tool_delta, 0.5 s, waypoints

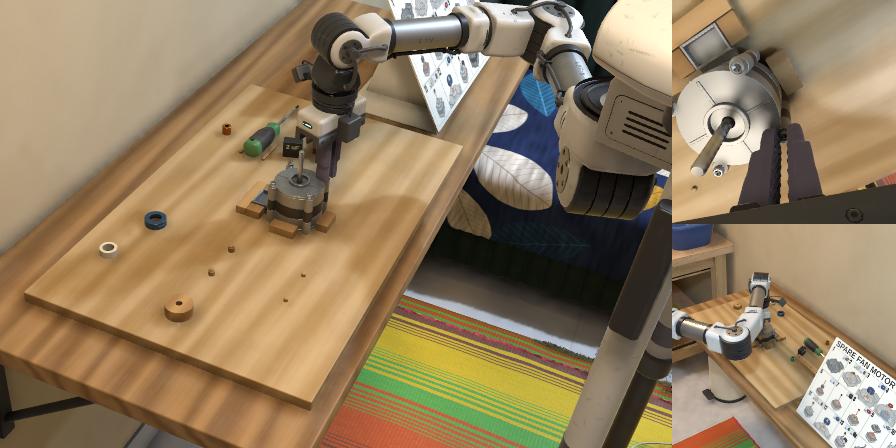R 60 799 1190, 0 100 0, 65 0 76, 7. Base. Camera 898, 6 60 80, 100 -9 0

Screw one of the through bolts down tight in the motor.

R500500500500500638493 B499500500
